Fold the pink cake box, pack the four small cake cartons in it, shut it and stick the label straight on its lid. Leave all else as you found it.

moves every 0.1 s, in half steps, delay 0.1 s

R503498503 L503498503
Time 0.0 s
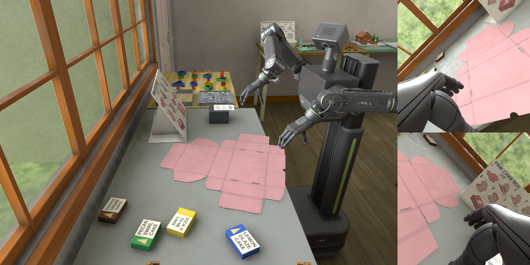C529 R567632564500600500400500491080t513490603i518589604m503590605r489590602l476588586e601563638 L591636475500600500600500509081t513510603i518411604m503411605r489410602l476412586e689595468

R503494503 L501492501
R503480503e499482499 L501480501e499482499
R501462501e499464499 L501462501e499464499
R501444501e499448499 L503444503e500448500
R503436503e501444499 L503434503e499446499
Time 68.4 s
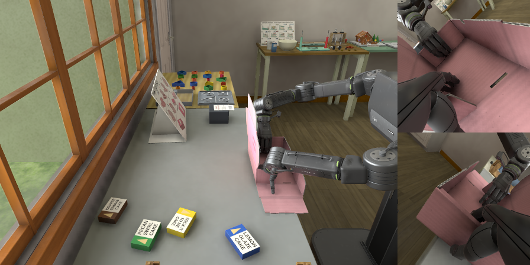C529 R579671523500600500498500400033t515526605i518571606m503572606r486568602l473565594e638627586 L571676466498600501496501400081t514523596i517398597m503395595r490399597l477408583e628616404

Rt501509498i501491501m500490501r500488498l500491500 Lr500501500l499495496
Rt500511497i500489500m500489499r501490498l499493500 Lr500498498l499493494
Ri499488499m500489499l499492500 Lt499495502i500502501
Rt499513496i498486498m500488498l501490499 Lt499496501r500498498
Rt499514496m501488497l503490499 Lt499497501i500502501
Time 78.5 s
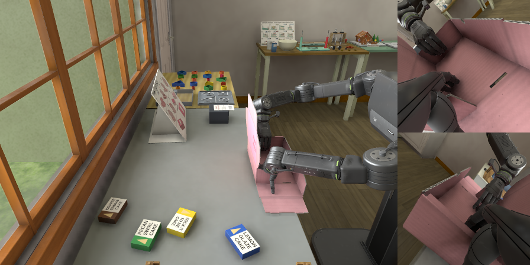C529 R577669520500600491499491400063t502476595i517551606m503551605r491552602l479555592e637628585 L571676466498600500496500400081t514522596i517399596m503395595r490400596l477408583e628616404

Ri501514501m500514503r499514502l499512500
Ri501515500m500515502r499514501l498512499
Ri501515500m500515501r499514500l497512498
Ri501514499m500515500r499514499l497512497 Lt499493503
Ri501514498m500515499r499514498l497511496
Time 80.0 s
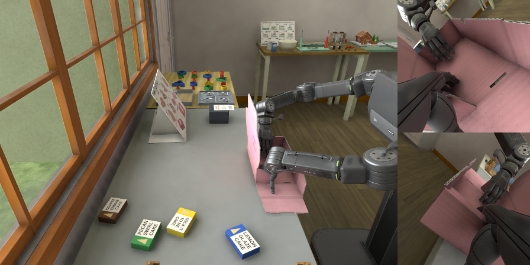C529 R580674523499600496492496400080t502476595i520601599m503620594r486615588l471597579e641629588 L571676466498600501497501400081t513522596i517399596m503395595r489400596l477407582e628616404

R500536503i501505496l499504496
R500532503i500505496
Rl499503496
Ri500505496
Ri501505496l499502498
R501524504t511514508i499494504m500481511r503481512l504495505
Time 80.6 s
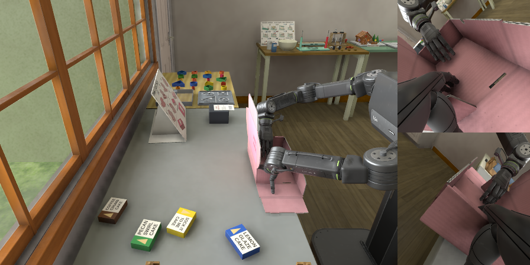C529 R580675523497600496492496400080t502476595i520605596m503623592r486617587l470600576e641630588 L571676465498600501497500400081t512522596i516399596m502395595r489400596l477407582e628616404

R501486501502498493500i497484508m500470513r504473515l507488510
R501442499502494493500m500474511
R503400489503490494500m500485504e480452499
R505376485503490497500m500493501e476428503
R504388504492506494500t501500500e495438521
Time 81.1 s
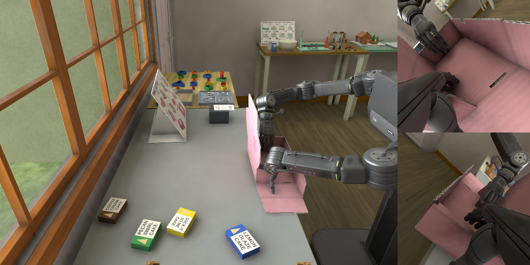C529 R581664522499600498495498400080t512489603i518590604m503593605r490590602l476589585e640626589 L571676466498600501497501400081t513522596i517399596m503395595r490400596l477407582e628616404

R497410535475524491500e524464543
R488436572457542486500t500499500e552494561
R480456596447554484500e571518567
R477470610441562484500
R472476611440564482500
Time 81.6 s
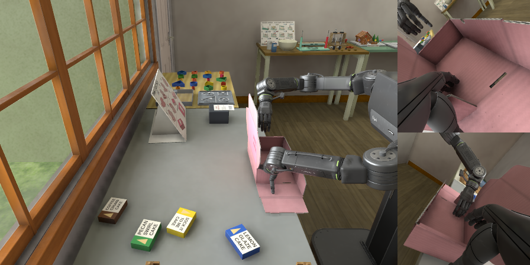C529 R579647533504596474471476407080t513489603i517590604m503590605r490590602l476588585e645619598 L571676466498600501497501400081t513522596i517399596m503395595r489400596l477407582e628616404

R463478601440562477500
R448480582442558467500
R426486550445550456500
R410492521445544447500
R400498501447540443500
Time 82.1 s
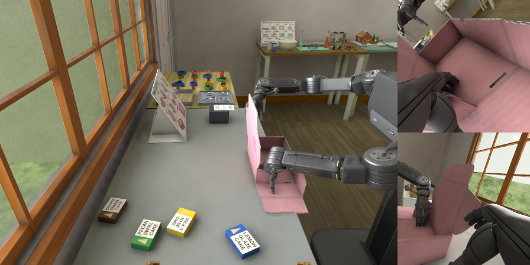C529 R569641549504575434429455445080t513489603i517590604m503590605r490590602l476588586e655625604 L571676466498600501497501400081t513522596i517399596m503395595r489400596l477407582e628616404

R398502494447538440500
R401504491448538439500
R404508488447538437500
R410510483448538439500
R419512469452534443500
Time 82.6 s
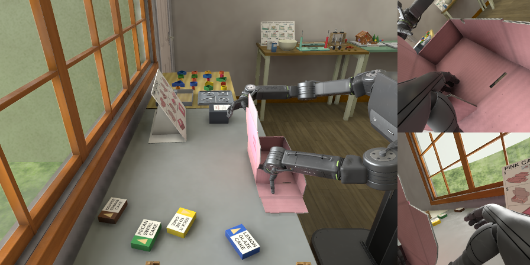C529 R549640548508540409404480483080t513489603i517590604m503590605r490590602l476588586e642627590 L571676466498600501496501400081t513522596i517399596m503395595r489400596l477407582e628616404

R444510434467524459500
R471508407482514478500
R490504419
R497504453
hold
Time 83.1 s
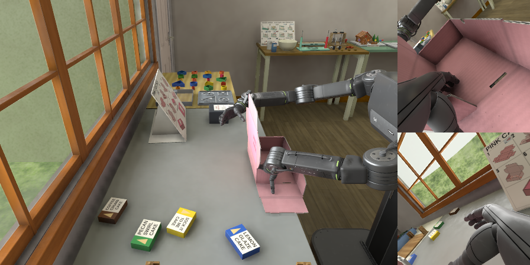C529 R540641534502520402400500498080t513489603i517590604m503590605r490590602l476588586e636629581 L571676466498600501496501400081t513522596i517399596m503395595r489400596l477407582e628616404

hold
hold
R534502507t500503501i500493502m500497500r500496500l500498501e534506545
R570502511501502501500t500505501i500490501m500495500r500494500l500496502e568512584
R597504505500504500500i500491501m500495500r500494500
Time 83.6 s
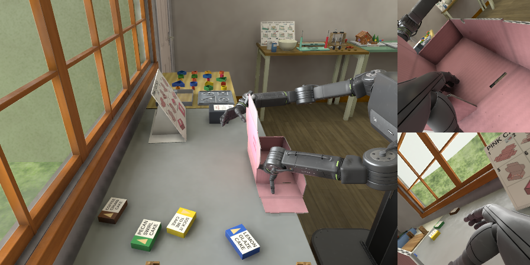C529 R542641534501521402400500499080t513491604i517586605m503588605r490588602l476587586e637630582 L571676466498600501496500400081t513522596i517399596m503395595r490400596l477407582e628616404

R602504492500506500500t499505500i500495500m500495500r500494500
R586502475500506500500t499503499i500494500m500495500r500494500 Lt500494503r500498498l499494495
R565502461500504500500t501501499i500494500m500495500r500494500
R541500453499504499500t501501499i500494500m500495500r500494500l501495502
R521502450499504499500t502503500i500494500m500495500r500494500l501491504
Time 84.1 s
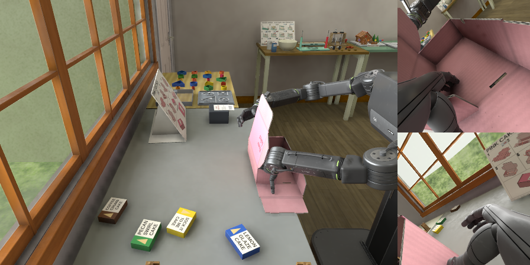C529 R560641531496521402400499503058t511507605i517574605m503580605r490578602l476584587e653631600 L571676466498600501497501400081t513522596i517399596m503395595r489398595l476402578e628616404

R503502448500504500500t501504500i500494500m500495500r500494500l500486504
R490502452500504500500t501504500i500495500m500495500r500494500l500488502
R482500457500506500500t500503500i500495500m500495500r500495500l500493501 Lt500491505i501505503r500505504l500505504
R476502462t500503500i500495500m500495500r500495500l500495500 Lt500490505m501504502
R477502464t500503500i500495500m500495500r500495500l500495500 Lt500488505i500506503
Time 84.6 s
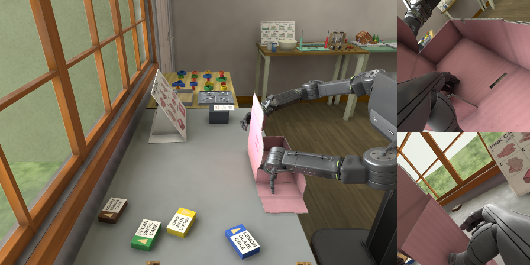C529 R561641522493521402400500507044t513513604i517566605m503573605r490569602l477569592e652630599 L571676466498600501497501400081t513523596i517399597m503395595r489400596l476404579e628616404

R481506463501502499500t500503500i500495500m500495500r500495500 Lt500488505
R484506463t499498500i500495500m500495500r500495500l500495500 Lt500489505
R486508464i500496500m500495500r500495500l500495500 Lt500491504i500505502r500498498l500495496
R488508473i500496500m500495500r500495500l500495500 Lt500492504i500504502
Ri500496500m500495500r500496500l500495500 Lt500493504m500503502
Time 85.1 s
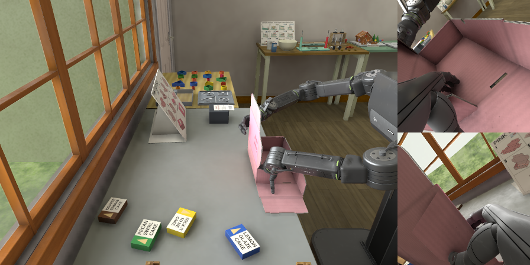C529 R557642515492521403400500508036t513513604i517559605m503565605r490562602l477561592e647629595 L571676466498600501496501400081t513522596i517399596m503395595r490399596l476403579e628616404

Ri500496500m500495500r500496500l500495500 Lt499492504r500504502l500504503
Ri500496500m500495500r500496500l500495500
Ri500496500m500495500r500496500l500495500
Ri500495500m500495500r500496500l500495500
Ri500495500m500495500r500496500l500495500 Lt500490504
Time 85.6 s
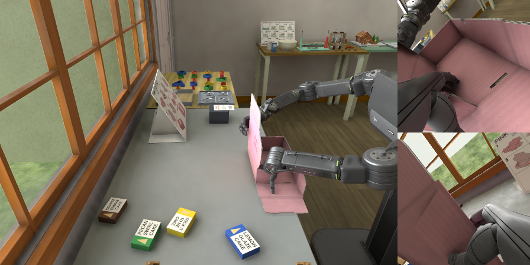C529 R557642514492521403400500508030t513512604i517553605m504558605r490555602l476553592e646629594 L571676466498600501496501400081t513523596i517399597m503395595r490400596l476406581e628616404

Ri500495500m500495500r500496500l500495500 Lt500490505i500505503
Rt500503500i500487495m500492499r500488496l504490497 Lt500491504i500504502r500497498l500495496
Rt501512500i500489495m500488494r501488494l503492497 Lr500503502l500499500
Rt501515501m500488493r501488494l503495497 Lt499494503i500503502r500499499l500496497
Ri499491495m501490494r501492496l502496497 Lt499493503r500504502l500503503
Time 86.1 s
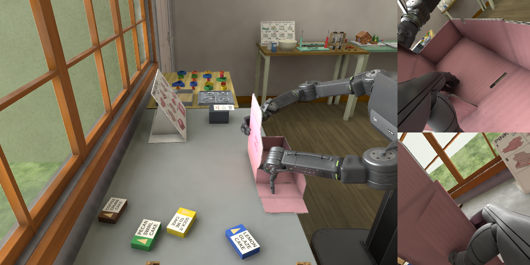C529 R557642513492521403400500508014t513516605i518542602m503545602r490543598l479543590e646629594 L571676466498600501496501400081t513522596i517399596m503395595r489400596l476403579e628616404

Ri499489493r501490494l502496497 Lr500503502
Ri499488493m501493497r501490493l503495496 Lt499494503m501503502
Ri499489492m500491495r501489492l503494496 Lt500495503
R499500501500502500500i498489492m501491494r501490492l503494496 Lt500496503m500502502
Ri499491493m501491493r501490492l503494496 Li501503501
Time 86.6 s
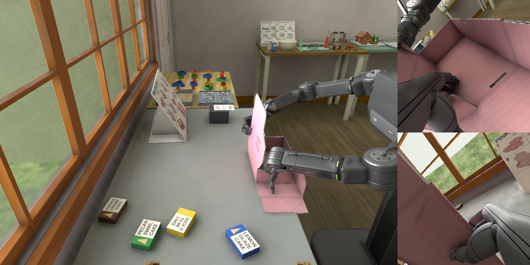C529 R557642513492521403400500508006t513517606i517535599m504537598r491537595l481539586e646629594 L571676466498600501496501400081t513523596i517398597m503395595r490400597l476406581e628616404

Lt499497502i500502501r500501500l500498498
Lt499498500i500501500r500497498l500495496
hold
Lr500498498
Lt500495503i500503502m500503502r500505503l500503502
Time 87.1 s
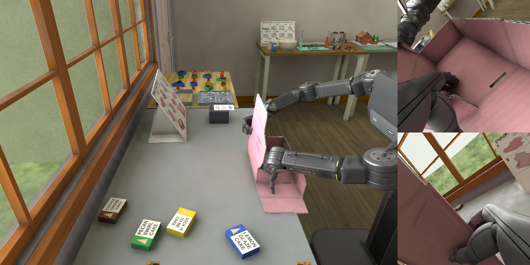C529 R557642513492520402400499508006t512515606i517533597m504535597r491535594l482537585e646630594 L571676465498600501496501400081t513522596i517398596m503394595r490398595l477402578e628615404

Lt500493504i500505503r500505503
R504500502t501506500i500502501m500502501r500501500l500502501 Lt500492504m500504503
R510500502t500501500i500501500m500500501r500500501l500501500
R515500519t500499500m500501500r500501500 Lm500503502
R515500546501502499500t500497500i500500499m500500499r500500499l501499499
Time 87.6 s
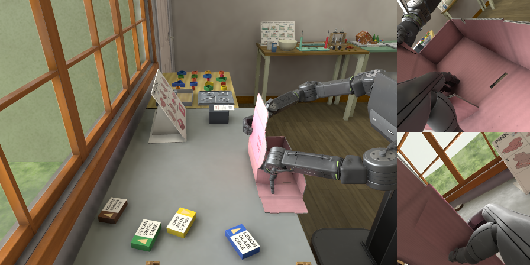C529 R558642513492521402400499508008t512516606i517536599m504537599r491538596l481539586e646629594 L571676466498600501496501400081t513523596i517398597m503395595r490400597l478408583e628616404

R513500573t500497500i500501500m500501499r500501499l501500499e538500535 Lt500494503i500504502r500498498l498493494
R514500594t501498499i500501499m500500498r500500498l501499499 Lt500495503i500503502
R519490594512500507500i501513504m500511502r500507501l499509502 Lt500496502i500503501
R529472577529498522500t501498498i501526505m499523504r499519503l498517505 Li500504502m500503502r500505503l500501501
R535450549548496537500i501527505m499526505r499524505l497521505 Li500503502r500505503
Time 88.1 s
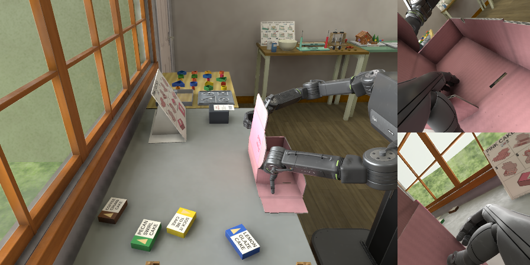C529 R561641528490524403400497509021t513511606i517545601m504545600r490545597l481546588e653629601 L571676466498600500496500400081t513522596i517398596m503395595r490398595l476403579e628615404

R539436521561494547500t500499499i500517502m499516503l498515502 Lt500495503i500503502
R542430507568494552500t500501500i500506501m500507502r500509502l498510500 Lt500493504i500504502m500503502
R545428502569492553500i500501500m500502501r500504501l498508500
R548428499570492555500
R550430497570492555500t500501500i500501500
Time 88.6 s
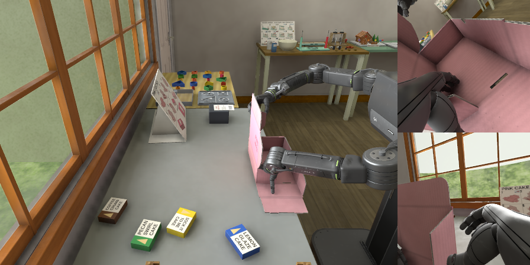C529 R570629533479559422408460495044t513510605i518567605m503567605r489567602l478568592e660610611 L571676466498600501496501400081t513523596i517399597m503395595r490400597l477405581e628616404

R542432483569496556500
R528434463563502562500 Lt500494503i500503502m500502502r500499499l499498498
R506436434552510564500 Lt500495502i500502501r500497498l499496496
R486440406535516566500
R471444390522520567500e406562432 Lt500496502
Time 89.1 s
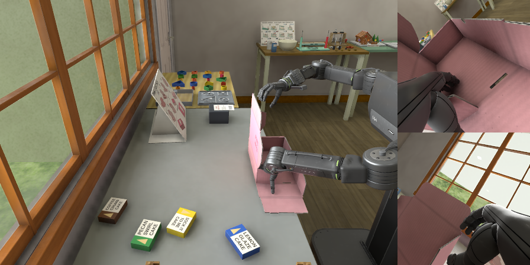C529 R576615527448573456432433470044t513511605i518568605m503567605r489568602l477569592e662606613 L571676466498600501496501400081t513523596i517398596m503395595r490398595l477404580e628616404

R464446383513522567500e397564413 Lt500495503r500505503l500502501
R446454395511520558500e401556403 Lt500494503i500504502
R418468415507514540500
R416484442505508523500 Lt500492504i500504502m500503502
R440496468 Lt500491504i500505502
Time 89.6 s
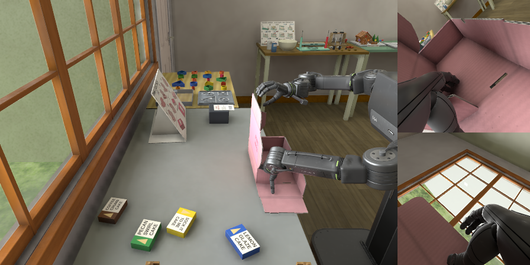C529 R564604507418549471459414470044t513511605i518568605m503567605r489568602l477569592e642617595 L571676466498600501496501400081t513523596i517398596m503395595r490400596l477408583e628616404

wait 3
Li500505503
Lt500491504
hold
R496502498 Lt500492504
hold
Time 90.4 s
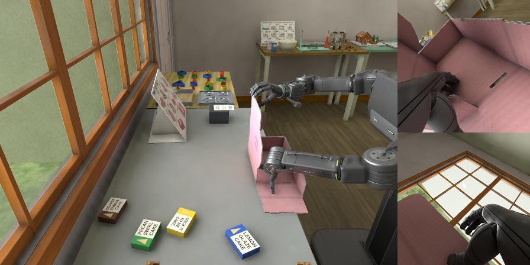C529 R559603504416547472462413469044t513511605i518568605m503567605r489568602l477569592e638619589 L571676466498600501496500400081t513522596i517398596m503395595r490399596l477408583e628616404

Lt500493503i500504502
Lt500494503
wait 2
R494522500497502506500 Lm500503502
R493542498493502512500 Lt500495503i500503502
R496546496481504526500
